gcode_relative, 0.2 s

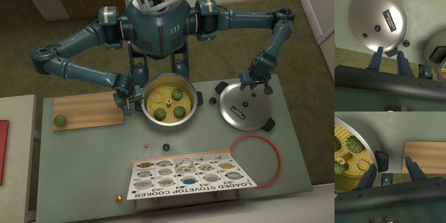R 375 -158 996, 0 0 -100, 24 -97 0, 68. L 361 359 1024, 0 0 -100, 1 -100 0, 34. Base. Camera 767 -54 1962, -33 5 -94, 12 99 1

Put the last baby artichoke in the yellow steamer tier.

T1 G91 G1 X-4.5 Y-57.5 Z-13.7 A-0.1 B-0.1 C-10.0 S68.2
